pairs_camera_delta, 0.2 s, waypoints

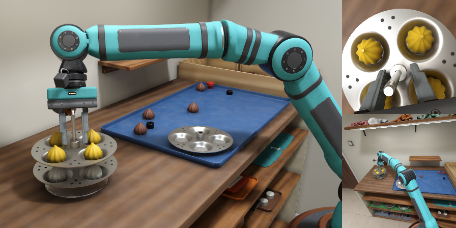R -227 59 896, 5 100 0, -98 5 -22, 35. Camera 492, 3 -93 -35

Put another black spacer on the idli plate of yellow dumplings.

position x=+0 y=-15 z=-5 rotation rx=+0.0 ry=+0.0 rz=-0.1
